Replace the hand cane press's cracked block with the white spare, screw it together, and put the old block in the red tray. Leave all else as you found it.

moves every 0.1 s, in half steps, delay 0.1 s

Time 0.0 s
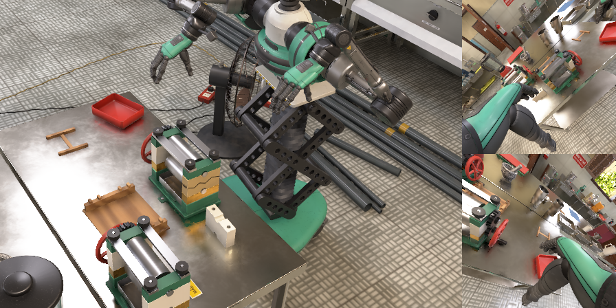C538 R473742646501600500411501455096t515488623i521606624m504606625r487607622l472604602e472713738 L561719585500600500589500546096t515512623i521394624m504394625r487393622l472396602e639730607

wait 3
L497502499500502500500
L493504497497504499500e495508496
L491504497497506499500e490510492
L488506496496508501500e488506493
L485508496496510501500e488506493
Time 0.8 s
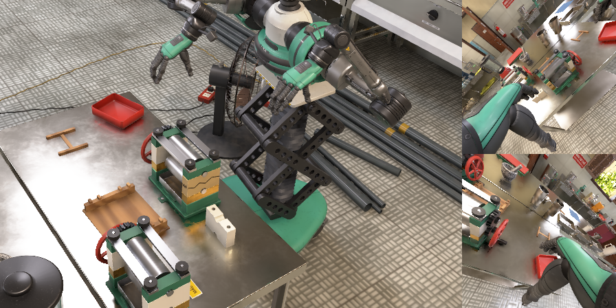C538 R472742646501600500411501455096t515488623i521606624m504606625r487607622l472604602e472713738 L560719585500600498590501543096t515512623i521394624m504394625r487393622l472396602e637732606

L483508497496512501500e487512492
L481508496494514499500e482512488
L476506497492514498500e478512486
L472508497490516499500e480512487
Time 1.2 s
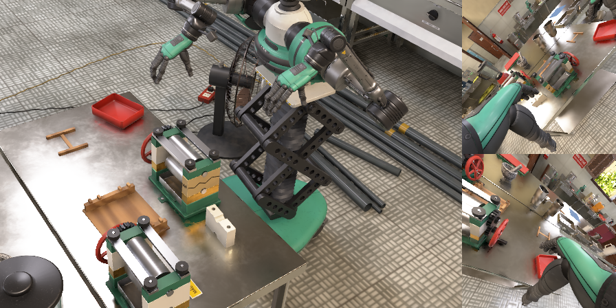C538 R472742646501600500411501455096t515488623i521606624m504606625r487607622l472604602e472713738 L555721583500600494594502534096t515512623i521394624m504394625r487393622l472396602e634734603

L470508498487518499500e477510487
L469506497486518497500e476506485
L466504496486520497500e476504485
L463504498484522498500e473504484
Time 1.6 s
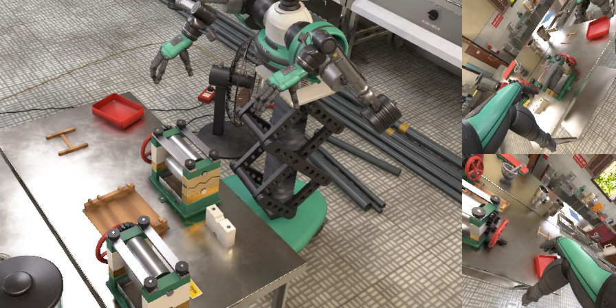C538 R473742646500600500411501455096t515488623i521606624m504606625r487607622l472604602e472713738 L549723583500599486597503522096t515512623i521394624m504394625r487393622l472396602e629735600

L461502499482522498500e470502484
L462502501482522495500e470498484
L461500502482524495500e470496484
L460500505483526497500e471498485
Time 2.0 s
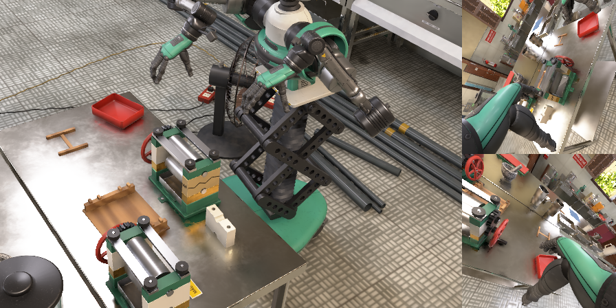C538 R472741646500600500411501455096t515488623i521606624m504606625r487607622l472604602e472713738 L541723582499597475600502506096t515512623i521394624m504394625r487393622l472396602e623734597

L459502508486526497500e472500487
L459502510492526498500e472500487
L459506518497526499500e471502488
L457510526506524501500e469508489
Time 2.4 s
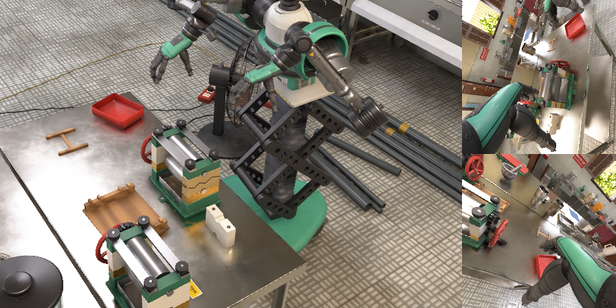C538 R473742646501600500411501455096t515488623i521606624m504606625r487607622l472604602e471713738 L532724584495594467599500487096t515512623i521394624m504394625r487393622l472396602e617734594

R500496500 L456508534511522502500e465508490
L454508543517522503500e465510490
L454504550518522502500e459508489
L453500555520522501500e455504489
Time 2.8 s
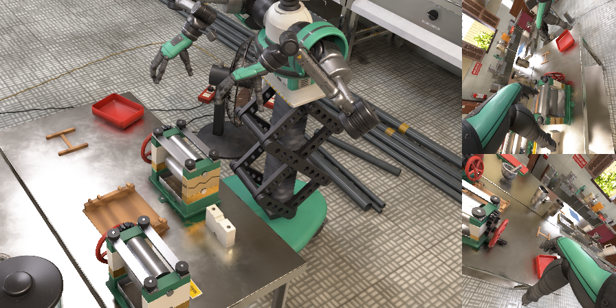C538 R473742646501600500411501455096t515488623i521606624m504606625r487607622l472604602e472713738 L521725593489597478595504469096t515512623i521394624m504394625r487393622l472396602e610735592

L453496560520522501500e453500490
L456494560517522501500e456496491
L460492560516522499500e458490492
L465490559513520498500e460484493
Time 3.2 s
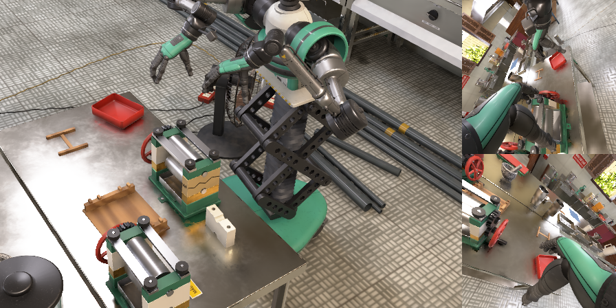C538 R473742646501600500411501455096t515488623i521606624m504606625r487607622l472604602e472713738 L512724606487599491589507454096t515512623i521394624m504394625r487393622l472396602e600734590

L468488557509518496500e462480494
L472488555508518494500e465478494
L477488552508516494500e466474496
L479488548506514494500e472474497
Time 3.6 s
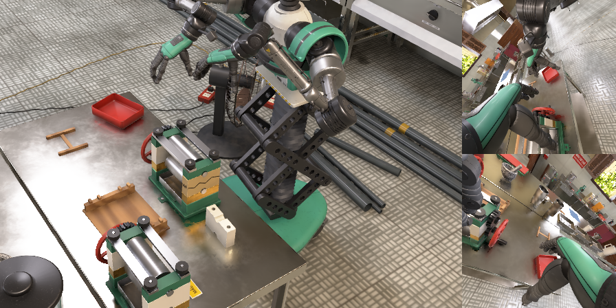C538 R472742646501600500411501455096t515488623i521606624m504606625r487607622l472604602e472713738 L507722617490599498583507444096t515512623i521394624m504394625r487393622l472396602e592729589

L483490543504512495500e473474499
L486490540501510494500e476472499
L489492534501508494500e483474499
L491492530501508494500e486476500
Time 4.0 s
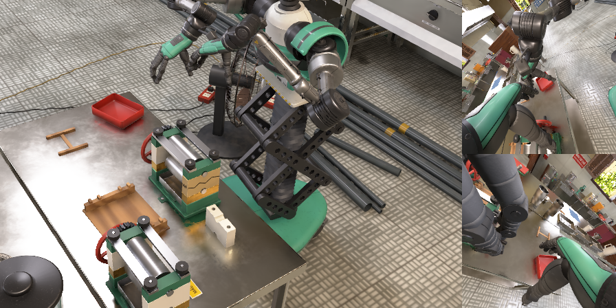C538 R472742646501600500411501455096t515488623i521606624m504606625r487607622l472604602e472713738 L504720626495600500578504438096t515512623i521394624m504394625r487393622l472396602e587723589

L492494524501506494500e488478501
L494494521499504496500e487480502
L497494517501504497500e491486501
L497496514501502497500e494484502
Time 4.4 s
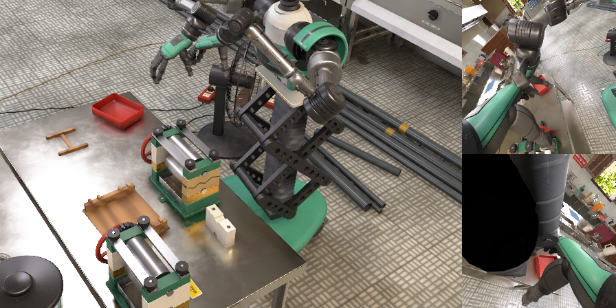C538 R472741646501600500411501455096t515488623i521606624m504606625r487607622l472604602e472713738 L503719631499600500576501435096t515512623i521394624m504394625r487393622l472396602e584719589

L498498508501502497500
L499498506
hold
hold
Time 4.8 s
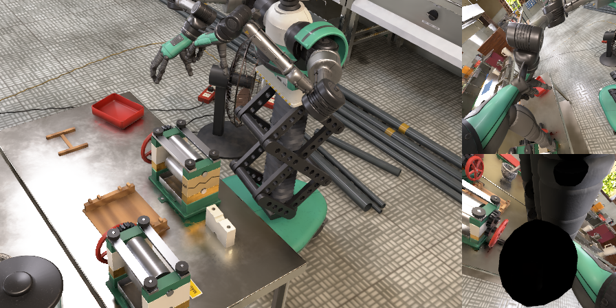C538 R472741646501600500411501455096t515488623i521606624m504606625r487607622l472604602e472713738 L502719633500600500575500434096t515512623i521394624m504394625r487393622l472396602e583718589

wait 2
R501500502499500498500
R504502502497502495500
R508506502495504489500e499496506
R513508501495508484500
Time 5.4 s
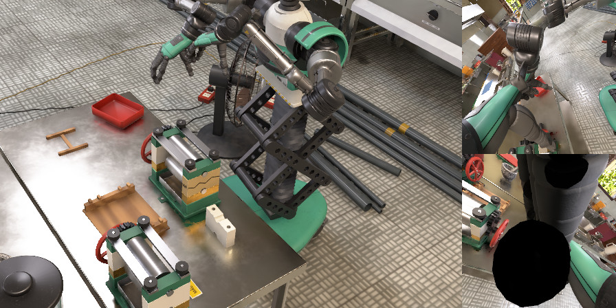C538 R473742646504600498410503456096t515488623i521606624m504606625r487607622l472604602e471713738 L502719632500600500575500434096t515512623i521394624m504394625r487393622l472396602e583718589

R514510503491510479500e496498512
R518512502491512475500e496498515
R522512505489516469500e494496521
R528508506488520464500e495492522
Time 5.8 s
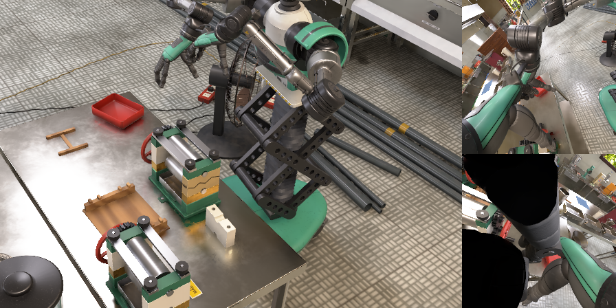C538 R478744646521597491408516463096t515488623i521606624m504606625r487607622l472604602e471713741 L502719632500600500575500434096t515512623i521394624m504394625r487393622l472396602e583718589

R532510508487524458500e495492525
R535506506486528454500e494494528
R539504508487534448500e494496528
R540500510490538442500e495494532
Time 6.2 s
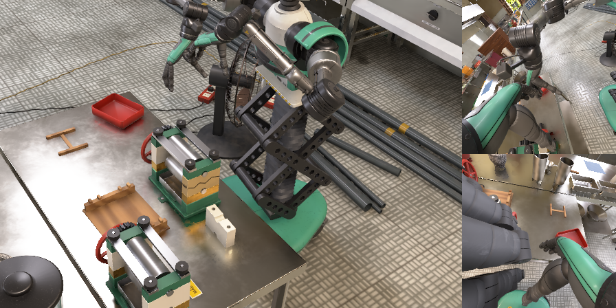C538 R486746647547585475412542479096t515488623i521606624m504606625r487607622l472604602e469711747 L502719633500600500575500434096t515512623i521394624m504394625r487393622l472396602e583718589

R541494511492544438500e495492537 L500498500
R541486511494550432500e497492538
R539480512497554427500e498490540
R535470510502558420500e499490542
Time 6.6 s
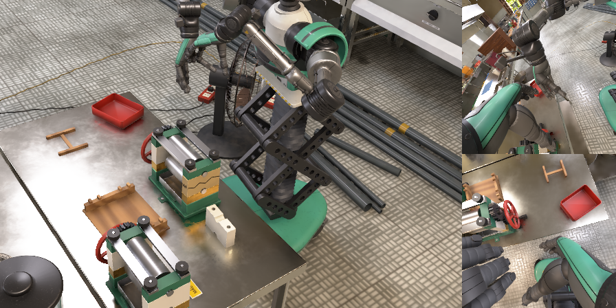C538 R496741648568550447444583506096t515488623i521606624m504606625r487607622l472604602e469710755 L502719632500600500575500434096t515512623i521394624m504394625r487393622l472396602e583718589

R528462510506564415500e500492543
R523454509511568409500e501490549
R515450512516570405500e503494551
R505444511522570399500e504496553
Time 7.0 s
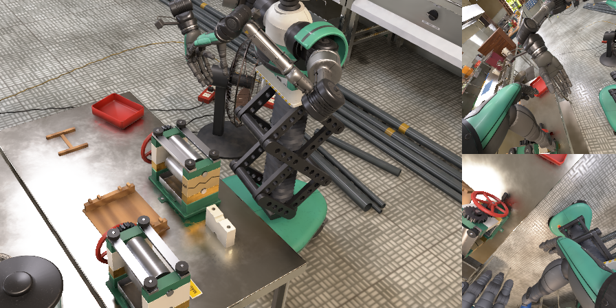C538 R500730649555514418513596525096t515488623i521606624m504606625r487607622l472604602e469708764 L502719632500600500575500434096t515512623i521394624m504394625r487393622l472396602e583718589

R493440512526572391500e506494553
R482438509532572385500e507498551
R472436512533570380500e509500554
R460436512534566374500e511500553
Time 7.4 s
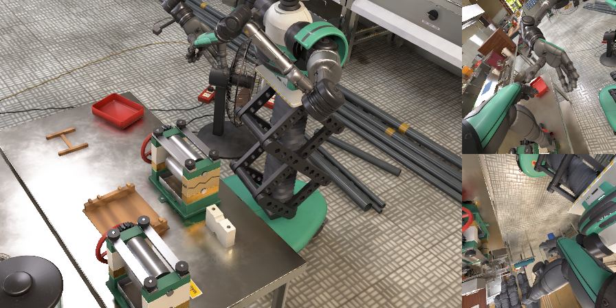C538 R495719650519505402581555518096t515488623i521606624m504606625r487607622l472604602e470707775 L502719632500600500575500434096t515512623i521394624m504394625r487393622l472396602e583718589

R448430508531566369500e513498552
R436422497525566368500e510498541
R427424484516566379500e509496528 Le500498500
R421428475506566397500e507492514
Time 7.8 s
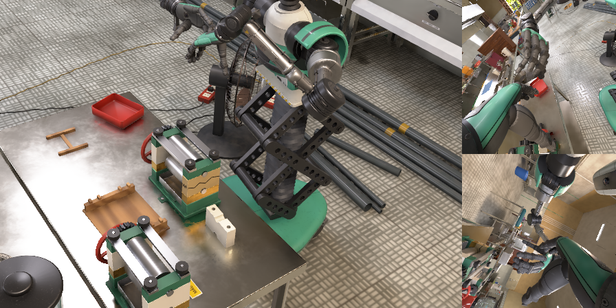C538 R481705650483523404592469476096t515488623i521606624m504606625r487607622l472604602e473705783 L502719633500600500575500434096t515512623i521394624m504394625r487393622l472396602e583718589

R424444476503564414500
R428456485501560422500
R432470495504558426500
R435484507505558427500
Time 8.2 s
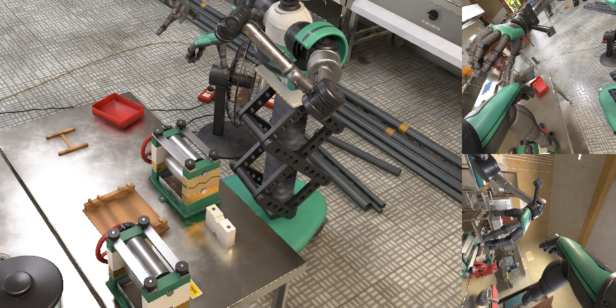C538 R465697647463542417542428444096t515488623i521606624m504606625r487607622l472604602e474703784 L502719632500600500575500434096t515512623i521394624m504394625r487393622l472396602e583718589

R441498515506558429500
R447512525507556431500
R457524533508554432500
R467532541509554437500
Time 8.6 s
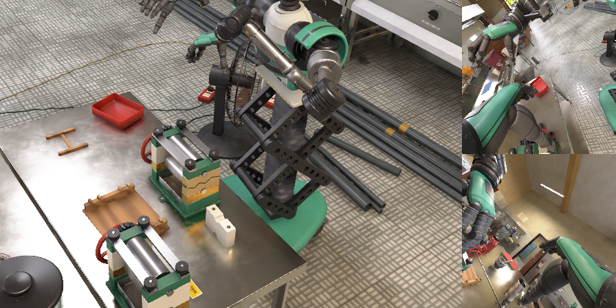C538 R454700653462566435479425437096t515488623i521606624m504606625r487607622l472604602e474700783 L502719632500600500575500434096t515512623i521394624m504394625r487393622l472396602e583718589

R476536547511554440500
R487540552512554446500
R495542558515552450500
R503542563515550454500
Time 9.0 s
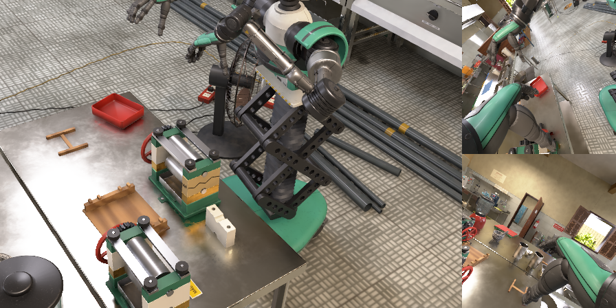C538 R451710666473585456427452452096t515488623i521606624m504606625r487607622l472604602e475698783 L502719632500600500575500434096t515512623i521394624m504394625r487393622l472396602e583718589

R510538565517546457500
R517536566519544463500
R520532566520542468500
R523528564520540472500e500494493
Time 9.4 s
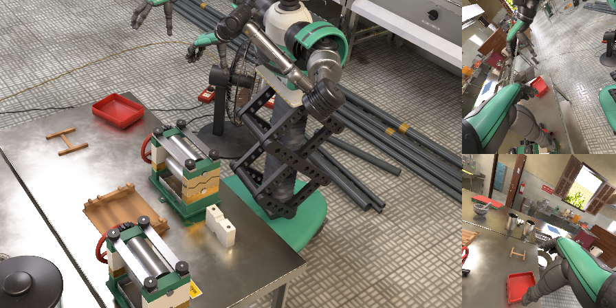C538 R454717678484594470407476471096t515488623i521606624m504606625r487607622l472604602e476696783 L502719633500600500575500434096t515512623i521394624m504394625r487393622l472396602e583718589

R525522563521538477500e498496494
R525518560521534481500
R525512556519530485500
R524508551518526488500
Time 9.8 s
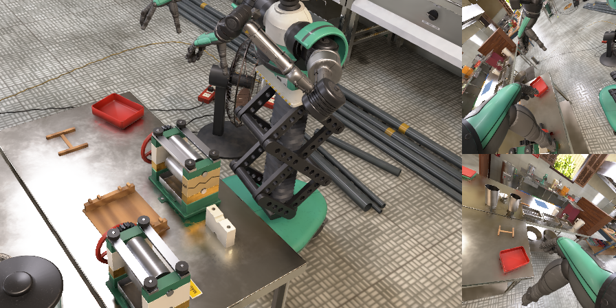C538 R460722691493599485400492494096t515488623i521606624m504606625r487607622l472604602e476695783 L502719632500600500575500434096t515512623i521394624m504394625r487393622l472396602e583718589

R521504546517522489500
R518502538514518493500
R515500533513516494500
R513500527511512495500
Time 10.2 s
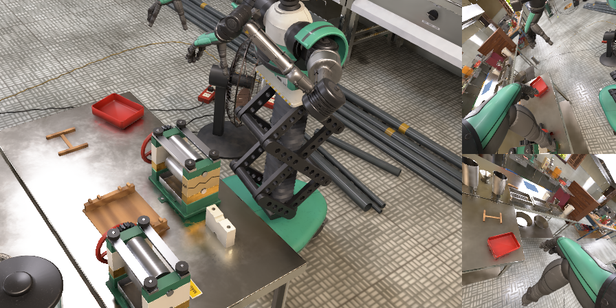C538 R464722700498600496400498508096t515488623i521606624m504606625r487607622l472604602e477693783 L502719632500600500575500434096t515512623i521394624m504394625r487393622l472396602e583718589

R509500521509510496500
R506500513
hold
R502498503
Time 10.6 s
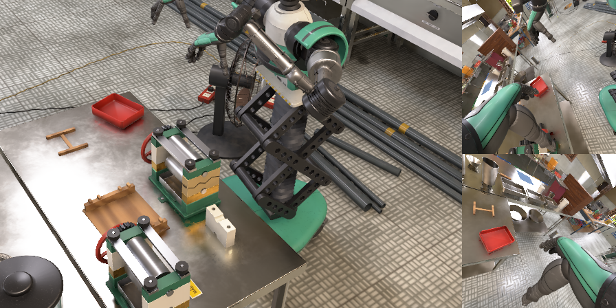C538 R466723704500600500401500512096t515488623i521606624m504606625r487607622l472604602e477693782 L502719632500600500575500434096t515512623i521394624m504394625r487393622l472396602e583718589

R501498502
R500498500500502500500
hold
B501502501
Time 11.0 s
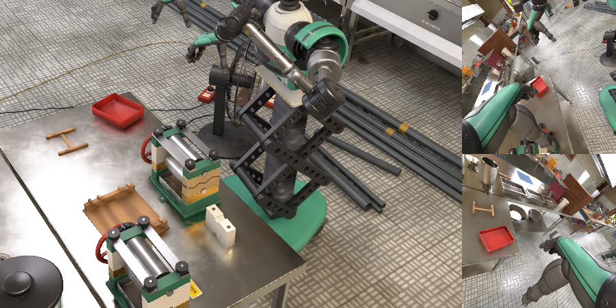C538 R466722704500600500401500513096t515488623i521606624m504606625r487607622l472604602e477693782 L502719632500600500575500434096t515512623i521394624m504394625r487393622l472396602e583718589

R500500500 B505508503
B511518507
B518529511
B524539514
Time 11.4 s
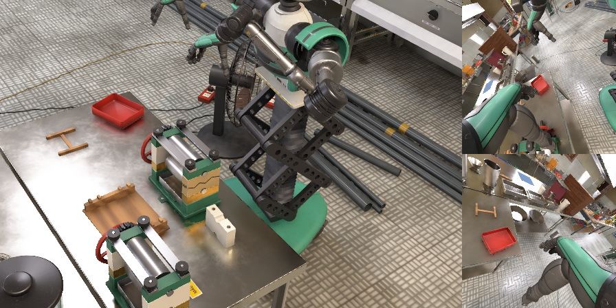C538 R465722693500600499401500511096t515488623i521606624m504606625r487607622l472604602e475693773 L504718622500600500576500435096t515512623i521394624m504394625r487393622l472396602e585718582

B529547517
B532553520
B534557521
B536559522
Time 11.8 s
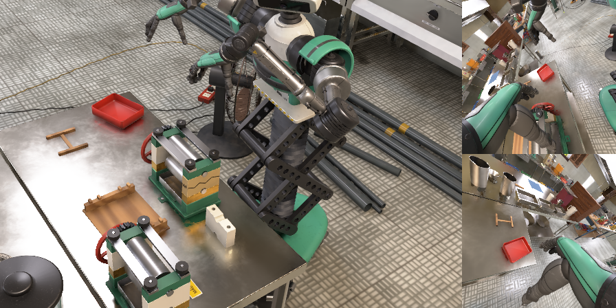C538 R465723664500600500400500506096t515488623i521606624m504606625r487607622l472604602e471693743 L507719595500600500579500439096t515512623i521394624m504394625r487393622l472396602e591718558

B536559522
B535557522
B532553520
B529548518
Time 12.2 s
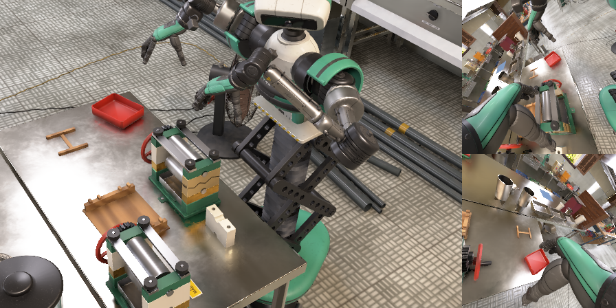C538 R467723629500600500400500500096t515488623i521606624m504606625r487607622l472604602e468693709 L513719563500600501583500444096t515512623i521394624m504394625r487393622l472396602e599718532

B524540515
B519531512
B513521508
B507511504
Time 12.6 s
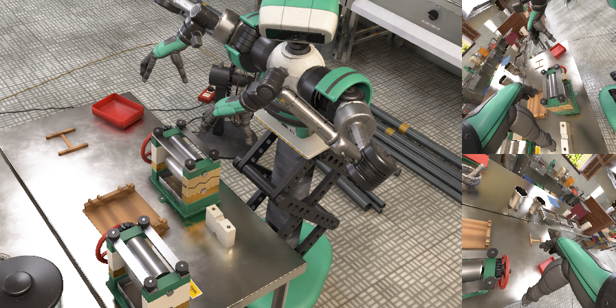C538 R469722608500600500400500496096t515488623i521606624m504606625r487607622l472604602e467693689 L517719545500600501585500447096t515512623i521394624m504394625r487393622l472396602e605718517

hold
hold
hold
hold
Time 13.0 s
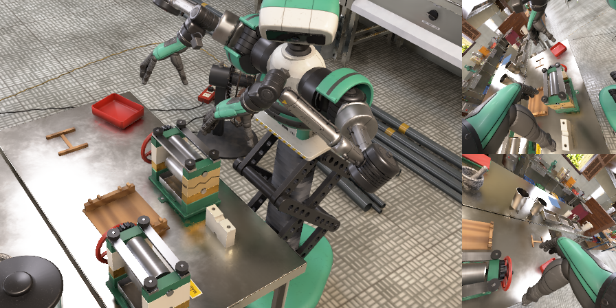C538 R469722609500600500400500496096t515488623i521606624m504606625r487607622l472604602e467693688 L517718545500600500585500447096t515512623i521394624m504394625r487393622l472396602e605718516

hold
hold
hold
hold
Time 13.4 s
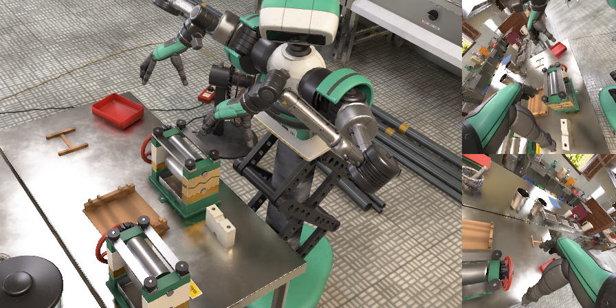C538 R469722608500600500400500496096t515488623i521606624m504606625r487607622l472604602e467693688 L518719544500600500585500447096t515512623i521394624m504394625r487393622l472396602e605718516

hold
Lr500504501
Li501500500m501500500r500524499l501512505
Li502500500m502500500r501557481l505543504
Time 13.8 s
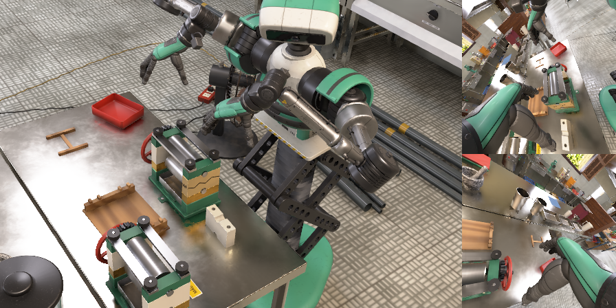C538 R469722608500600500400500496096t515488623i521606624m504606625r487607622l472604602e467693688 L518719545500600500585500447096t515512623i521394624m504394625r487402623l472399604e605718516

Li502500500r502558455l507562480
Lr503535451l505548456
Lr501510470l502519460
Ll500501477
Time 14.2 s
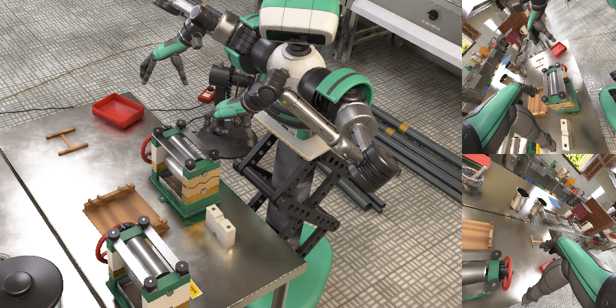C538 R469722608500600500400500496096t515488623i521606624m504606625r487607622l472604602e467693688 L518719545500600500585500447096t515512623i523394624m506394625r490460572l478462568e605718516

Lr500500498l501500495
Lr500500498l501500498
Rr500497501 Ll501500498
Ri501500500m501500500r500476499l501488505 Lr500500498l500500498
Ri502500500m502500500r501442481l504457504 Lr500500498l500500499
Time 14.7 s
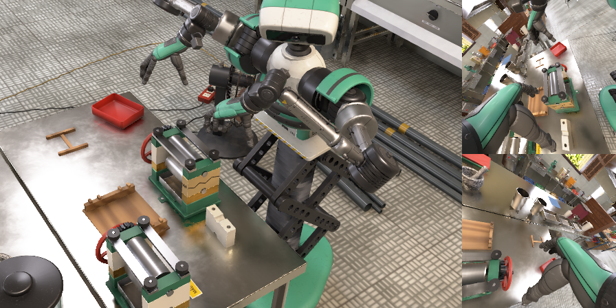C538 R469722608500600500400500496096t515488623i521606624m504606625r488604622l472604603e467693688 L518719545500600500585500447096t515512623i523394624m506394625r490461569l479462561e605718516

Ri502500500r502441455l507438480 Ll500499499
Rr502465451l505452456 Lr500500498
Rl502480458 Lr500499499
Rr501499490l501499479 Lr500499499
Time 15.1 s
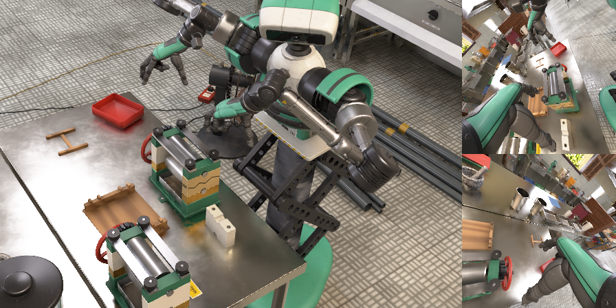C538 R469722608500600500400500496096t515488623i523606624m506606625r489540575l478537574e467693688 L518719545500600500585500447096t515512623i523394624m506394625r490461567l479461560e605718516

Rr501500498l501501495
Rt500504501i500493501m500496500r500501496l501501497 L499502503500504500500t500496501i500507501m500504500
Rt500509501i500488501m500490500r500501496 L496506508500518500500t500491501i500512501m500509500
Rt500511501i501486500m500488500 L493514514500534500500t500489501i501514500m500512500
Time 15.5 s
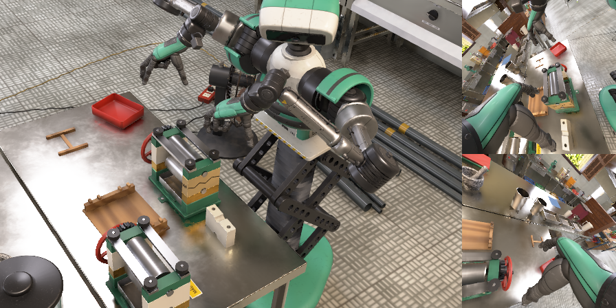C538 R469722608500600500400500496096t515490624i523600625m506604625r490540568l479539561e467693688 L517719545500600500584500445096t515510624i523400625m506396625r490460566l479461560e604718516

Rt500513500i501488500m500488500l500500499 L488520522500548500500t500487500i501512500m500512500
Rt500512500i500488500m500488500 L486524526500558500500t500488500i500512500m500512500
Rt500512500i500487500m500488500 L485526529500564500500t500488500i500513500m500512500
Rt500513500i500488500m500488500 L485526532500566500500t500487500i500512500m500512500
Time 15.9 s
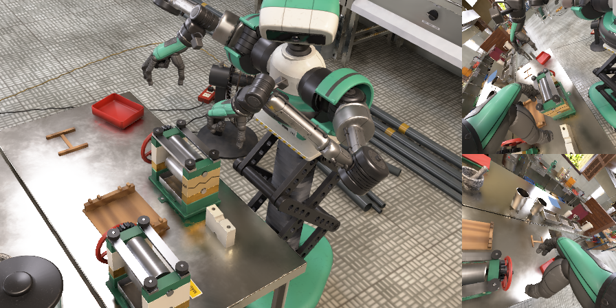C538 R469722608500600500400500496064t515506624i524583625m506587625r490540566l479539560e467693688 L515723549500600500559500420064t515494624i524417625m506412625r490460566l479461560e594721516

Rt500512500i500495500m500488500 L485526532500566500500t500488500i500505500m500512500e436510509
R503504498t500509500i500495500m501495500 L485526529500566500500t500491500i500505500m500505500e440506511
R514514488500502500500t500502500i500497500m501495500e504488488 L485526529500566500500t500498500i500503500m500505500
R529530478500506500500t500502500m500497500e511470476 L485528529500564500500t500498500
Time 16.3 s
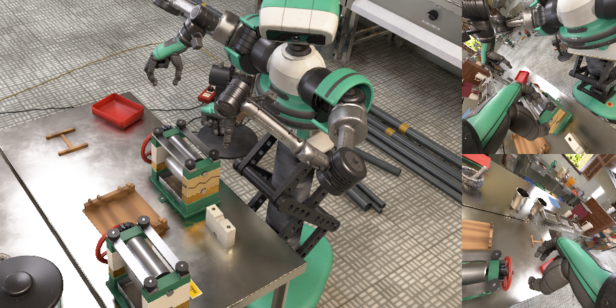C538 R470723608500600500400500496040t515520624i524574625m506576625r490540566l479539560e467692687 L512729555500600500516500401040t515480624i524426625m506424625r490460566l479461560e582723518

R544544466502510499500t500506499i500497499m500495499r500500499l500500499e518454459 L485528529500564500500t500494499i499503499m500505499r500500499e443492519
R552556459502512499500t500499500i499500500m500499500l501500500e524448446 L487528528500564500500t500501500i499500500m501501500e452476518
R552562459502512499500t499500500i500501500l501500500e527452439 L487530528500562500500t500501500i500499500e459466518
R543562467499510498500t500499500l500500501e518470445 L489534524500554500500t500501500e467468515
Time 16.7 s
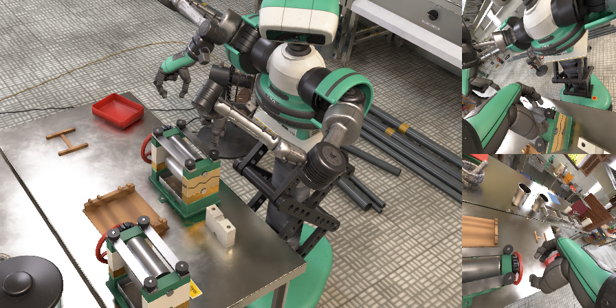C538 R480734600500600501400500504036t515521624i523572625m507572625r490540566l479539559e472682677 L509735562500600500466500406037t515479624i523428625m507428625r490460566l479461560e571720522

R526552481 L493538514500534500500e488478508
R510540493 L497536507501516502500
R502520499
R502506499500500500500 L500506500
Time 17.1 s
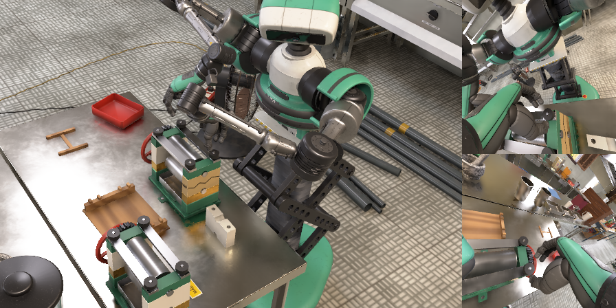C538 R483743597500600500400500507036t515521624i524573625m507572625r490540566l479539560e472682671 L508742564500600501451500413037t515479624i524427625m507428625r490460566l479461560e569718523

hold
hold
hold
R500514500 L500514500m500501500
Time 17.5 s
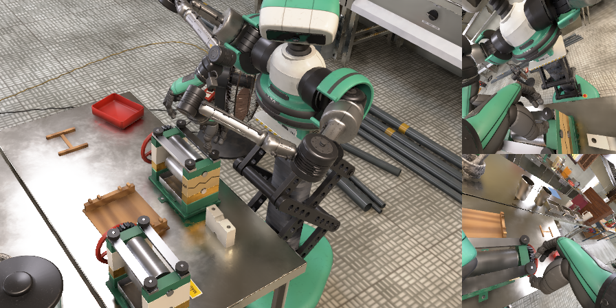C538 R483743597500600500400500507036t515522624i524573625m507572625r490540566l479539560e472682671 L508742564499600501451500413037t515479624i524427625m507428625r490460566l479461560e569718523

R500528500i500499500 L502530499499498498500t500497500i500501500m499502500
R500534500 L502536499t500492499i500503500m499504499r500500498l500500498
R500530500 L500530500t500500501i500501500m500499500r500500501l500501500
R500516500 L501518502m500498500r500500501l500500501
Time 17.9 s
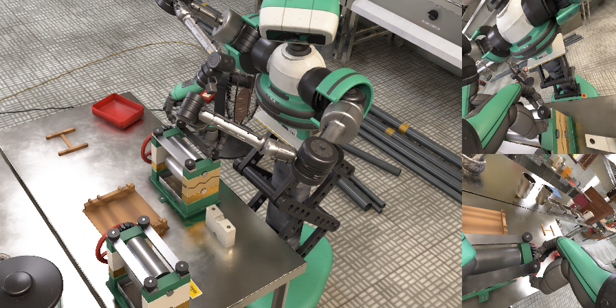C538 R483749597500600500400500507035t515522624i524572625m507572625r490540566l479539560e471684670 L508748564500600500452500412030t515474624i524429625m506430625r490460565l479461559e570721522

Li500499500
R501500502 Lt500502500
hold
R500500500t500502500i500498500m500497500 Lt500495499i500502500m500502500
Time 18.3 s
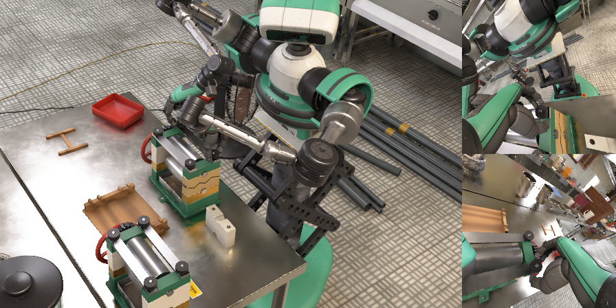C538 R483750597500600500400500507035t515522624i524572625m507572625r490540566l479539560e471685670 L508749564500600500452500412035t515478625i524428625m506428625r490460566l478461560e570721522

Rt500504500i500496500m500495500 L500500500500504500500t500494499i500504500m500505500
Rm500495500 Lt500495500i500504500
R502500499t500503500i500496500m500495500 Lt500497500i500504500m500505500
Rt500503500i500496500m500496500 Lt500499500i500500501m501500500
